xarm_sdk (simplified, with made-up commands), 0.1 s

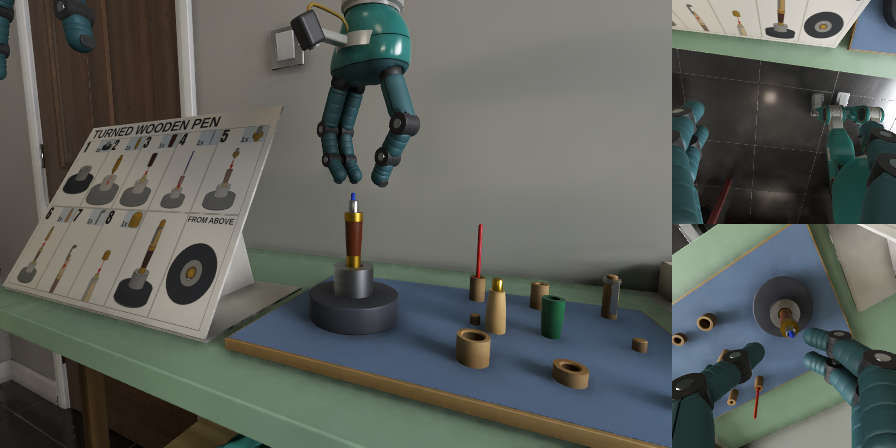R 508 136 957, 5 6 -100, 50 87 8, 32, tips 0 -25 145, 12 24 146, -12 24 147. L 351 391 1057, 0 0 -100, 0 -100 0, 126, tips 0 75 145, 12 -74 147, -12 -74 147. Head 22 7. Camera 177 35 940, 92 37 -12, 37 -93 0
right.set_servo_cartesian([508.4, 135.8, 956.7, 175.5, 0.6, 150.2])
right.set_gripper_position(218)
right.move_thumb(0.0, -25.2, 145.2)
right.move_index(11.5, 24.2, 146.4)
right.move_middle(-11.5, 24.3, 146.9)
left.set_servo_cartesian([351.2, 390.8, 1057.3, 179.9, 0.0, 0.0])
left.set_gripper_position(850)
left.move_thumb(0.0, 75.1, 145.4)
left.move_index(11.5, -74.0, 146.6)
left.move_middle(-11.5, -74.0, 146.6)
head.move(21.7, 6.8)

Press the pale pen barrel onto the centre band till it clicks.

right.set_servo_cartesian([514.1, 97.1, 956.7, 175.5, 0.5, 150.2])
right.set_gripper_position(220)
right.move_thumb(0.0, -25.3, 145.3)
right.move_index(11.5, 24.0, 146.1)
right.move_middle(-11.5, 24.2, 147.0)
left.set_servo_cartesian([351.6, 390.3, 1057.4, 180.0, 0.0, 0.0])
